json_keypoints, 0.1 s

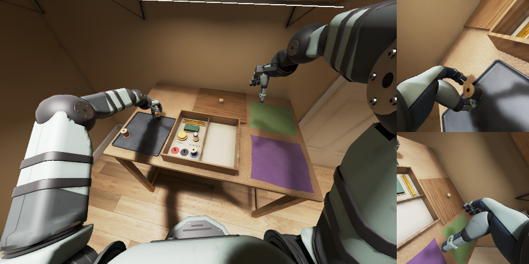R 530 -238 299, 0 0 -100, 100 0 0, 81, tips 13 -10 103, 18 89 104, 3 90 105, -11 90 102. L 695 196 55, -1 1 -100, -96 27 1, 47, tips 12 -10 104, 20 -69 105, 6 -69 105, -8 -34 55. Base. Head -3 51. Camera 131 -4 577, 63 -4 -78, -6 -100 0
{"right": {"points": [530.0, -238.0, 419.3, 479.5, -238.0, 299.4, 580.1, -238.0, 299.2], "thumb": [12.5, -10.3, 103.3], "index": [17.8, 89.0, 104.3], "middle": [3.3, 89.6, 105.3], "ring": [-10.6, 89.9, 102.2]}, "left": {"points": [696.2, 194.9, 174.6, 663.0, 204.8, 55.0, 727.4, 186.9, 54.3], "thumb": [12.4, -9.5, 104.5], "index": [20.4, -69.3, 105.1], "middle": [5.6, -68.7, 105.2], "ring": [-8.1, -34.0, 55.2]}, "base": [0.0, 0.0, 0.000], "head": [-0.058, 0.890]}

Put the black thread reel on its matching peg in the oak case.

{"right": {"points": [529.8, -237.7, 419.5, 479.2, -237.8, 299.6, 579.8, -237.8, 299.4]}, "left": {"points": [696.4, 195.2, 162.6, 663.1, 205.1, 43.0, 727.9, 187.1, 42.3], "thumb": [12.5, -9.2, 104.5], "index": [20.4, -69.5, 105.1], "middle": [5.6, -68.8, 105.2], "ring": [-8.2, -34.0, 54.8]}, "base": [-0.1, -0.1, 0.000]}
